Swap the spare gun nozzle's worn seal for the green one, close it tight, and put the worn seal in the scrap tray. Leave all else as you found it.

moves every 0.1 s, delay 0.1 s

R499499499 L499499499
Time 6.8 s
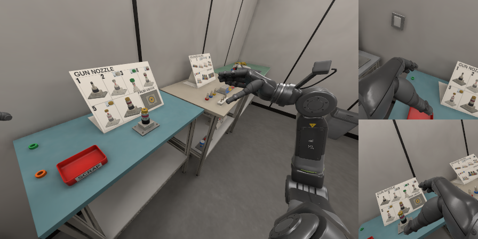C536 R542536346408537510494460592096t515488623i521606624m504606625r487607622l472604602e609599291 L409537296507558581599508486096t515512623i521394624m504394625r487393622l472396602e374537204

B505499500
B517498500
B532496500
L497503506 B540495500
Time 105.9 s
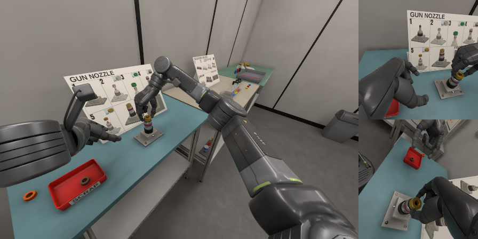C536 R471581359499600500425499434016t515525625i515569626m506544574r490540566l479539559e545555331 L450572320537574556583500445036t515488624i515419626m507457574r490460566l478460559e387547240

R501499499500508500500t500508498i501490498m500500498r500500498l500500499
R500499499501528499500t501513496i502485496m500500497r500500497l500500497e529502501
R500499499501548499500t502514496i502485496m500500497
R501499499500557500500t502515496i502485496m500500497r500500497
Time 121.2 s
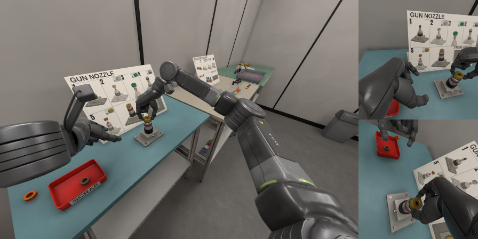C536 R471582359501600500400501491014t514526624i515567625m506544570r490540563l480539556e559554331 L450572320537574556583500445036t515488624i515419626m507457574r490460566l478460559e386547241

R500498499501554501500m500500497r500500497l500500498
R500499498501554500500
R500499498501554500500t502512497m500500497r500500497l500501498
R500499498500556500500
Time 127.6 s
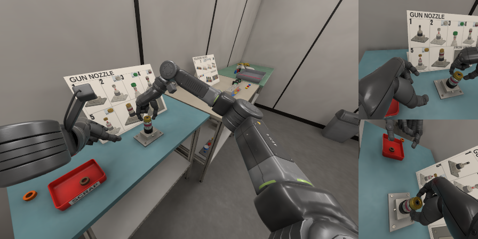C536 R471582359500600500407500464019t515523624i515571626m506544574r490541565l479539558e557555331 L450572320537574556583500445036t515488624i515419626m507457574r490460566l478460559e386547240

R500498498500471500500t500504500i500498499
Rt501502499i501496499
R501498499501501500500t501508498i501491498m500500498r500500498l500500499
R501499499501513500500t501511497i502486497m500500497r500500497l501500497
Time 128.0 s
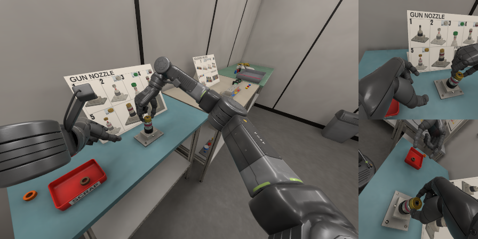C536 R471582359500600500425500434016t515525624i515569625m506544574r490540566l478539559e545554331 L450572320537574556583500445036t515488624i515419626m507457574r490460566l478460559e386547240

R500499499500534500500t501512498e536502501
R501499499500551500500i501487497m500500497r500500497
R501499499500559500500t502514497i501486496m500500497r500500497l501500498
R501499499500558500500m500500497l500500498
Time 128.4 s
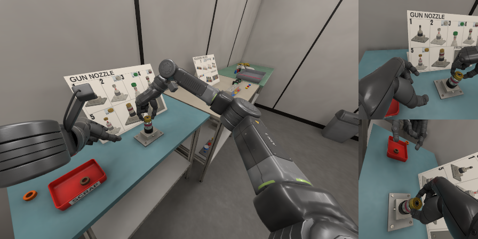C536 R471582359501600500403501475014t514526624i515567625m506544571r491540563l479539556e556554332 L450572320537574556583500445036t515488624i515419626m507457574r490460566l478460559e386547240

R500499499500556501500m500500497r500500497l500500498e527486495
R500499499501554501500m500500497r500500497l500500498
R501499499501554500500e501490499
R500499499500554500500m500500497r499501497l500501498
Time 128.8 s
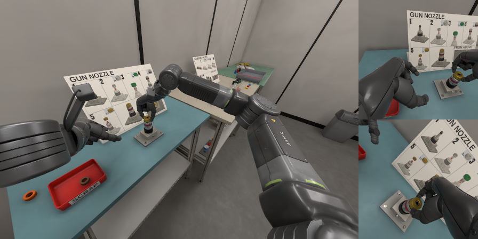C536 R471582359500600500411500546014t515526624i515567625m506544567r491540559l479539554e567550330 L450572320537574556583500445036t515488624i515419626m507457574r490460566l478460559e386547241

R500499499500557500500
R500499499501559500500
R500499499501562499500t501512497m500501498r500501499l500501499e455482501
R500499499501564499500
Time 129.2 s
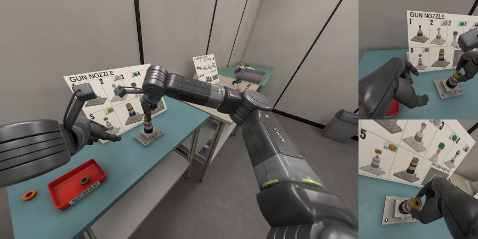C536 R471582359500600499466500594014t515527624i515567625m506544564r490541557l479540552e560547331 L450571320537574556583500445036t515488624i515419626m507457574r490460566l478460559e386547241

R500499499501551499500
R500499498501529499500r500502499l500501499
hold
hold
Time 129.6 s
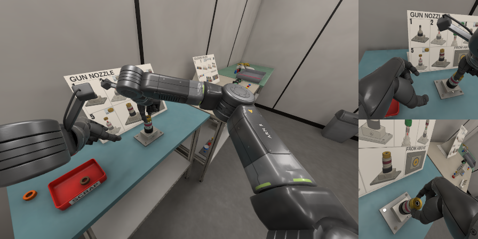C536 R471582359500600500522500598015t514526624i515567625m506545563r490542556l478542551e545543330 L450571320537574556583500445036t515488624i515419626m507457574r490460566l478460559e387547241

hold
Rt501510498i502489498
R501499499500498500500t500503499i500496499
R501499499500497500500t500499500i500501500
